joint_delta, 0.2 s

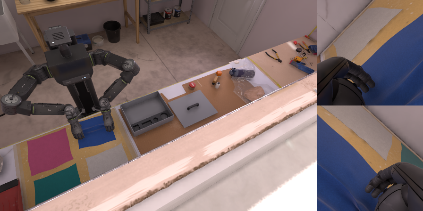R joints 107 34 -121 120 49 -66 104, 507 -94 24, 3 3 -100, 100 -6 3, 38, tips 13 14 104, 18 64 105, 3 65 105, -11 65 103, -24 66 92. L joints 108 33 -124 113 52 -52 91, 530 80 22, 1 -4 -100, -99 15 -2, 38, tips 12 -14 104, 17 -64 106, 3 -65 105, -11 -65 102, -23 -67 92. Torso joints 647. Base. Camera 1215 41 1248, -47 31 -83, 46 89 7

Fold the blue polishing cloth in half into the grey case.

R517502509493527501480501t500500500i500500500m500500500r500500500l500500500 L515500507494528499481501t500500500i500500500m500500500r500500500l500500500 B500500500
